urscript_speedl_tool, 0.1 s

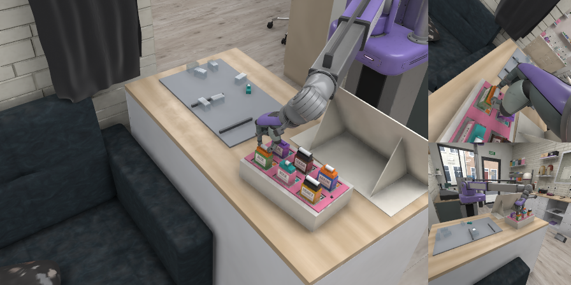R 154 848 967, 0 100 -1, -66 0 76, 5, tips 16 30 121, 17 67 123, 7 33 70, -8 29 64, -17 31 56. Base. Camera 1869, 1 65 76, 100 -1 0

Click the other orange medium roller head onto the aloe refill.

speedl(in_tool([0.003, 0.000, -0.028, 0.00, 0.00, 0.00]), a=5)
rq_move(255)
set_thumb([0.000, 0.000, 0.000])
set_index([0.000, 0.000, 0.000])
set_middle([0.000, 0.000, 0.000])
set_ring([0.000, 0.000, 0.000])
set_little([0.000, 0.000, 0.000])
set_base([0.000, 0.000, 0.00])
